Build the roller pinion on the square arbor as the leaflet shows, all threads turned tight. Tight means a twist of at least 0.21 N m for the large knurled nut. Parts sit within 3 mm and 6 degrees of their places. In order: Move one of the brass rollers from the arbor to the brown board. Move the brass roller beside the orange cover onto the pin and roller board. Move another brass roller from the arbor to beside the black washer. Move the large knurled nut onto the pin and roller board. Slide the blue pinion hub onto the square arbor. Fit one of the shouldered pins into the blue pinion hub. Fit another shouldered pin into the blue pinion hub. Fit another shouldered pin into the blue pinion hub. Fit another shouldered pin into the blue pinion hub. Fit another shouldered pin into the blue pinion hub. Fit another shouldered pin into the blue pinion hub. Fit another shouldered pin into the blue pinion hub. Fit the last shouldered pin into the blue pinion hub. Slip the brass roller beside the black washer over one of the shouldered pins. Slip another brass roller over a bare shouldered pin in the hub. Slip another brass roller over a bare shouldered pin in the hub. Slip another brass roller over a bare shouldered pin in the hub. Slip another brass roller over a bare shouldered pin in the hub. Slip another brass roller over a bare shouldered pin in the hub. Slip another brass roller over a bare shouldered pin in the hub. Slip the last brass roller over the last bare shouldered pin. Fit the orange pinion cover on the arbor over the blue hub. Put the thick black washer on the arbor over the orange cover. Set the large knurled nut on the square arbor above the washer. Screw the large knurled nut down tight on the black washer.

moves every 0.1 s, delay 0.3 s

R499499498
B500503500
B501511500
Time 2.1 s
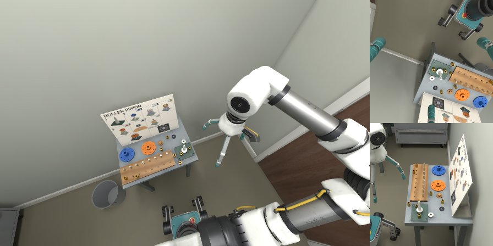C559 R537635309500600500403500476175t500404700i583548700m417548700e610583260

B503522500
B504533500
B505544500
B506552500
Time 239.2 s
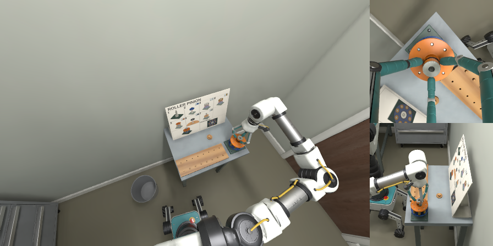C559 R585699344500600500434500425037t500475699i522512699m479512699e635652276

R499499499501430500500
R499498499501430500500e502497497
R500498499500429500500
R500498499500429500500
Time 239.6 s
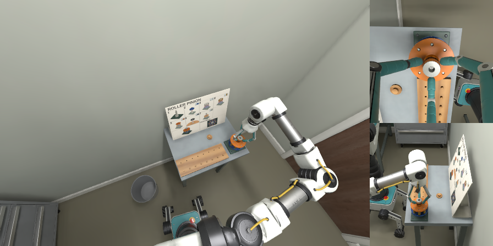C559 R585699344500600500506500400037t500475699i522512699m479512699e635653276

R499499499500429500500
R499499498500430500500
R499498498500430500500
R499498499500430500500
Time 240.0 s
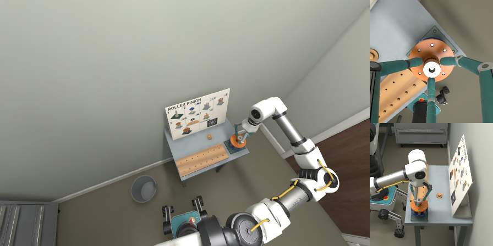C559 R585699344500600500575500434037t500475699i522512699m479512699e636652276

R499498499500429500500
R499499499500429500500
R499499499500429500500
R499499499500430500500
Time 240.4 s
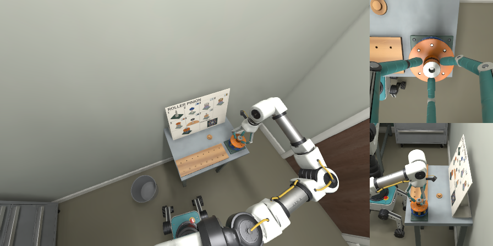C559 R585699344500600500600500506037t500475699i522512699m479512699e636652276

R499498499500430500500e502498497
R499498499500431500500
R499498499500438500500
R499499498500449500500
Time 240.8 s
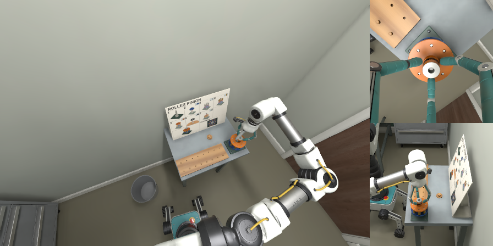C559 R585699344500600500566500575037t500475699i522512699m479512699e635653276

R499499499500467500500
R499499499500482500500
hold
hold
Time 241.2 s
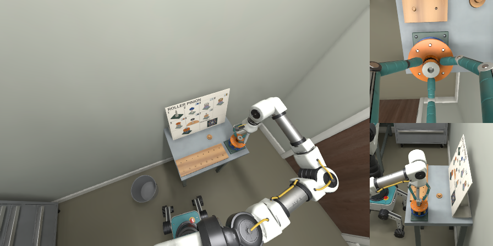C559 R585699345500600500506500600037t500475699i522512699m479512699e636652276

hold
R500498498
Rt500505500i496498500m504498500
hold
